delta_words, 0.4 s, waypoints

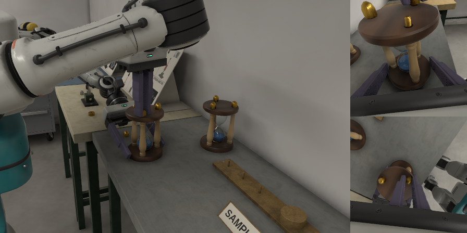R -74 298 756, 0 100 0, -67 0 -74, 17. L -71 434 795, 54 50 -68, -78 0 -62, 109. Base. Camera 453, 2 38 92, 100 -4 0

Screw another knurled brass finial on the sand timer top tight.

R right 0 cw 55 close 17 L right 0 tipaway 0 close 9 B500500500
